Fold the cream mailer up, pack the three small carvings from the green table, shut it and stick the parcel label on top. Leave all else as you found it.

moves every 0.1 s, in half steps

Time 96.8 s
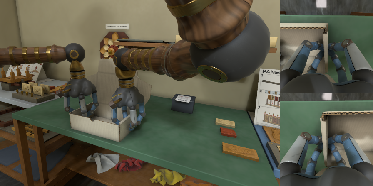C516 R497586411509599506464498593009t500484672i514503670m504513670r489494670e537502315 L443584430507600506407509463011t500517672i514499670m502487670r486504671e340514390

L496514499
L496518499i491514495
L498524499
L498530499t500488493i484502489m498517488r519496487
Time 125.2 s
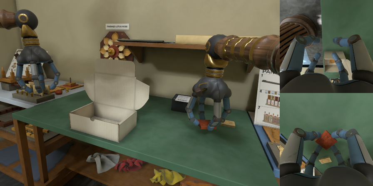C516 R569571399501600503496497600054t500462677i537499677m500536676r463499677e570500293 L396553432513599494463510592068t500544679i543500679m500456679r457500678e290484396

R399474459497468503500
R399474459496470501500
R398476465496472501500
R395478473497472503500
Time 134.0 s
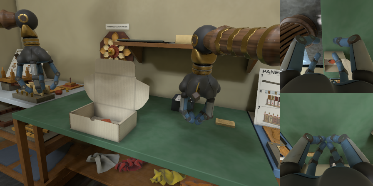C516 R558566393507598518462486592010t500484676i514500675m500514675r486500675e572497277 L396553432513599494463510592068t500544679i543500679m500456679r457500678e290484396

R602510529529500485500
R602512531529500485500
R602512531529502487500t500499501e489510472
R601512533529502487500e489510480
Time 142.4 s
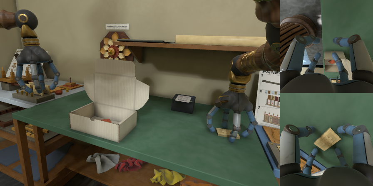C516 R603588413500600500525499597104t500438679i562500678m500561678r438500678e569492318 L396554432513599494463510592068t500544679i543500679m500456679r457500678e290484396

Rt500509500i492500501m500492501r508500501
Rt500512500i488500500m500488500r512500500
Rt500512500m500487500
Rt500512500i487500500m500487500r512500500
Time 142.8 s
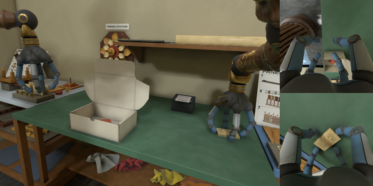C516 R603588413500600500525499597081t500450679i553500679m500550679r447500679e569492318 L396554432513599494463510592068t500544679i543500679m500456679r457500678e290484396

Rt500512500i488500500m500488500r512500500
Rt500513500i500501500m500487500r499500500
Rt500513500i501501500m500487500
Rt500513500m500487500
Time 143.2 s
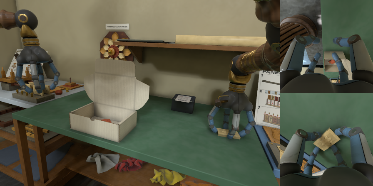C516 R603588413500600500525500597053t500465680i552500679m500537680r448500679e569492318 L396554432513599494463510592068t500544679i543500679m500456679r457500678e290484396

Rm500499500
Rt500503498i494500499m500494497r506500499
Rt500505495i489500497m500489494r511500497
Rt500507495i486500496m500484494r514500497
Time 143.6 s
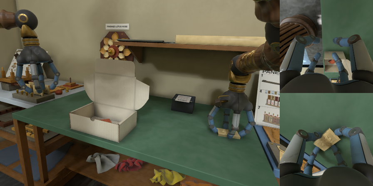C516 R603588413500600500525500597051t500466679i550499679m500537679r450499678e569492318 L396554432513599494463510592068t500544679i543500679m500456679r457500678e290484397

Rm500486495r512501497
Ri488501497m500488496
hold
hold
R499494496
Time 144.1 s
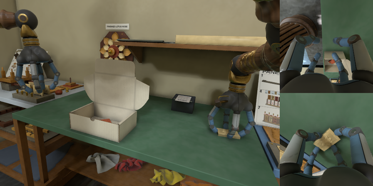C516 R603588413500600501525499597051t500466678i550499678m500537679r450499678e569492318 L396553432513599494463510592068t500544679i543500679m500456679r457500678e290484396

R499476496
R499462498e511482497
R499458498e513478499
R499474498
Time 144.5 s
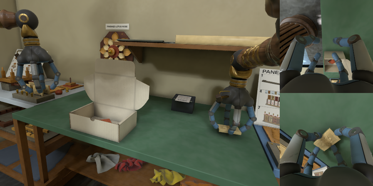C516 R603582413500600501525499597051t500466678i550500678m500537679r450499678e572489315 L396553432513599494463510592068t500544679i543500679m500456679r457500678e290484396

R499490498
hold
hold
R474490489500492500500
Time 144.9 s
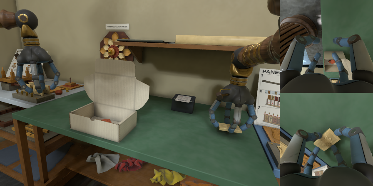C516 R603581413500600500525499597051t500466678i550500678m500537679r450499678e572489315 L396553432513599494463510592068t500544679i543500679m500456679r457500678e290484396

R446482477500486500500
R422478468500480500500
R407476461499474502500
R399474459499472502500e503510451
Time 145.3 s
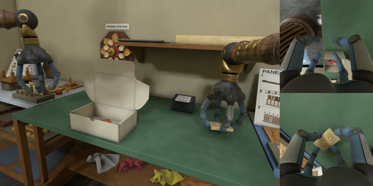C516 R588577407500600501510499599051t500466678i550500678m500537679r450499678e573492304 L396553432513599494463510592068t500544679i543500679m500456679r457500678e290484396

R399474459499472502500t500507498m501487495r512500497e504504455
R401474460499472502500e502506463
R399474459499472502500e500506469
R400474457498474501500e501504475
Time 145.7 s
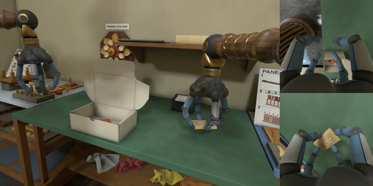C516 R566571398501600501489499599051t500466679i550500679m500537679r450499678e574494293 L396554432513599494463510592068t500544679i543500679m500456679r457500678e290484396

R399474459498474501500e500502484
R398476463498474501500e498502491
R396476471499474502500i487500496m500487495r513500496e497504503
R392482484497478503500e494508523
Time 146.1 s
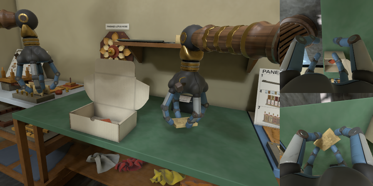C516 R544566390501600501470499595051t500466679i550500678m500537679r450499678e574494289 L396553432513599494463510592068t500544679i543500679m500456679r457500678e290484396

R392486501497484503500e489512545
R391492517499490502500e483518562
R394496530e475522574
R396500537
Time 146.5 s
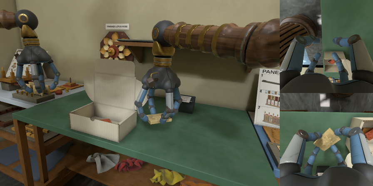C516 R521564393500600501463499593051t500466679i550499678m500537679r450499678e570498301 L396554432513599494463510592068t500544679i543500679m500456679r457500678e290484397

R399500542
R401502543500498500500
R401500543
R399502542e453512586
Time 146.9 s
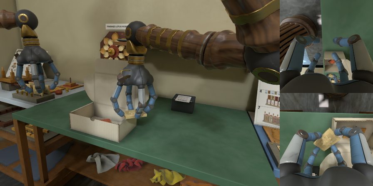C516 R499564403500600500462500593051t500466679i550499678m500537679r450499678e561503319 L396554432513599494463510592068t500544679i543500679m500456679r457500678e290484397

R401502543e449508585
R403500543e446508582
R405500542e443506577
R418500533e449504563
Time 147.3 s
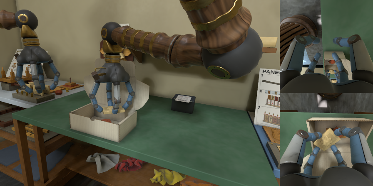C516 R479565411500600500462500593051t500466679i550499678m500537679r450499678e548504338 L396554432513599494463510592068t500544679i543500679m500456679r457500678e290484396

R437500524e458502546
R467500514
hold
R503498497
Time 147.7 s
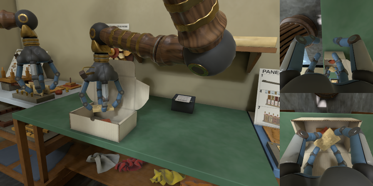C516 R468565416500600500462500593051t500466679i550499678m500537679r450499678e543505344 L396554432513599494463510592068t500544679i543500679m500456679r457500678e290484397

hold
hold
hold
hold
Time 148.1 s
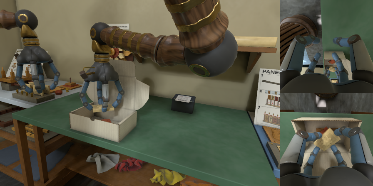C516 R468565416500600500462500593051t500466679i550499678m500537679r450499678e543505344 L396554432513599494463510592068t500544679i543500679m500456679r457500678e290484396

R503498497
hold
hold
hold
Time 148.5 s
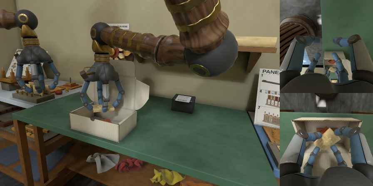C516 R468565416500600500462500593051t500466679i550499678m500537679r450499678e543505343 L396554432513599494463510592068t500544679i543500679m500456679r457500678e290484396

R503516503
R505534505t500506497i487499496
R505544504
R505544504
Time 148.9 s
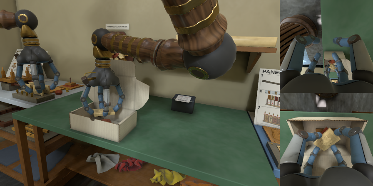C516 R469572417500600500462500593051t500466679i550499678m500536679r450499678e542507342 L396554432513599494463510592068t500544679i543500679m500456679r457500678e290484396

R504542501
R502536499
R501526498e496504499
R501516498m500489496r513500496e499500502
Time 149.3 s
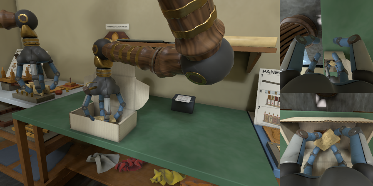C516 R469580418500600500462500593051t500466679i550499678m500536679r450499678e540509341 L396554432513599494463510592068t500544679i543500679m500456679r457500678e290484396

R501508498
hold
hold
R501498498
hold
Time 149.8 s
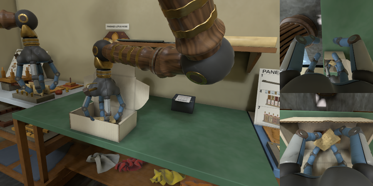C516 R469580418500600501462499593051t500466679i550499678m500536679r450499678e541509341 L396554432513599494463510592068t500544679i543500679m500456679r457500678e290484396

R501500498
hold
R501498498
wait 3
Rt500505498i490500497m500492497r509500497
Rt500501499i497500499m500498499r503500499
Rt500499500i501500500m500501500r499500500
Rt500499500i501500500m500501500r499500500
Rt500498500i502500500m500502500r498500500
Rt500498500i502500500m500502500r498500500
Rt500492500i506500500m500508500r494500500
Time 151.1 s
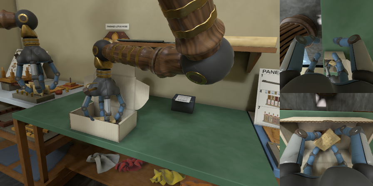C516 R469580418500600500462500593057t500463679i552498678m500539679r448499678e541509341 L396554432513599494463510592068t500544679i543500679m500456679r457500678e290484396

Rt500484500i511501500m500515500r488501501
Rt500481500i515501500m500518500r484501501
Ri510501501r489501501
Ri504501500r496501500
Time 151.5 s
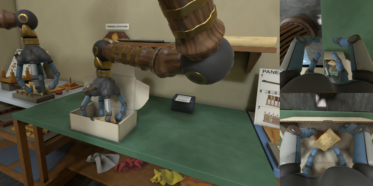C516 R469580418500600500462500593093t500443679i566499679m500556679r433499679e541509341 L396554432513599494463510592068t500544679i543500679m500456679r457500678e290484396

Rt500498500i499501500r502500500
Ri497500500r503500500
Ri496500500r504500500
R501494496i495500500r505500500
R500474494i495500500r505500500
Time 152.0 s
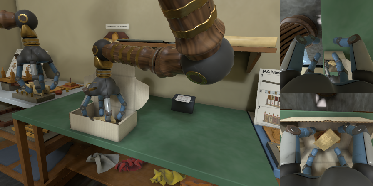C516 R469579418500600500462500593097t500441679i562500679m500559679r437500679e541509341 L396554432513599494463510592068t500544679i543500679m500456679r457500678e290484396

R497448487r505500500
R496424476
R498414462e521480500
R505428437500496500500e535478485
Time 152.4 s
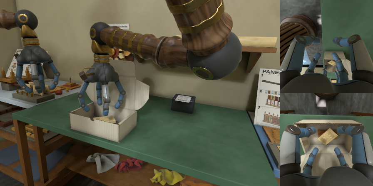C516 R469563411500600501462499592098t500441679i560500679m500559679r441500679e544506341 L396554432513599494463510592068t500544679i543500679m500456679r457500678e290484396

R511448422500490500500e556462478
R523466432501478502500e559458475
R532476453503468503500e552464469
R534484468503464503500
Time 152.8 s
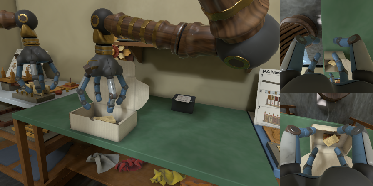C516 R473557400498600504448496586098t500441679i560500679m500559679r441500679e556499334 L396554432513599494463510592068t500544679i543500679m500456679r457500678e290484396

R533486478503464503500
R533488480503464503500
R533488480504464501500
R533486480506464502500
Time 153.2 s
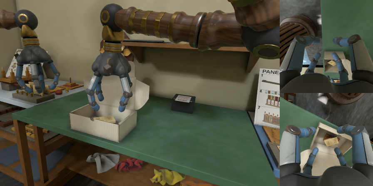C516 R481554395495600507425492565098t500441679i560500679m500559679r441500679e565492327 L396554432513599494463510592068t500544679i543500679m500456679r457500678e290484396

R533486480505464504500
R535488481505464504500
R534488483506464502500
R532486482506464502500
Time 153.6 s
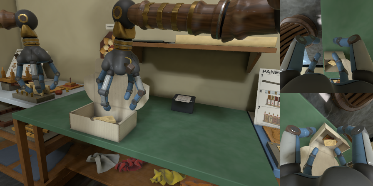C516 R488551392491599510410488541098t500441679i560500679m500559679r441500679e572486319 L396554432513599494463510592068t500544679i543500679m500456679r457500678e290484396

R533486480505464504500e531462463
R533488480505464504500e529462463
R533488480506466502500
R533486480506466502500
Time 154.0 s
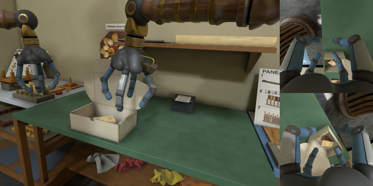C516 R494549389487599511403485518098t500441679i560500679m500559679r441500679e579478310 L396554432513599494463510592068t500544679i543500679m500456679r457500678e290484396

R532486482505464504500
R532488482505464504500
R532488482505464504500
R532486482506464502500
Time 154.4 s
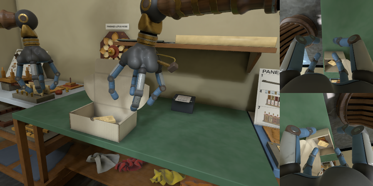C516 R502546385481598511402483487098t500441679i560500679m500559679r441500679e584471301 L396554432513599494463510592068t500544679i543500679m500456679r457500678e290484396

R532486482506464502500
R532488482506464502500
R530488483505468504500
R518492488501480502500
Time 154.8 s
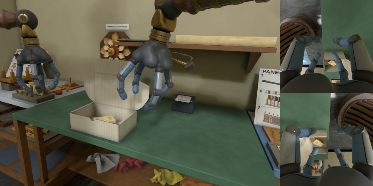C516 R508543381477597509409482462098t500441679i560500679m500559679r441500679e586465293 L396553432513599494463510592068t500544679i543500679m500456679r457500678e290484396

R505496495500494500500
hold
hold
hold
hold
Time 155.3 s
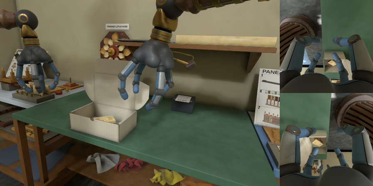C516 R508543381477597509409482461098t500441679i560500679m500559679r441500679e587464293 L396554432513599494463510592068t500544679i543500679m500456679r457500678e290484396

B495500500
B482500501
B466500503
B454500504
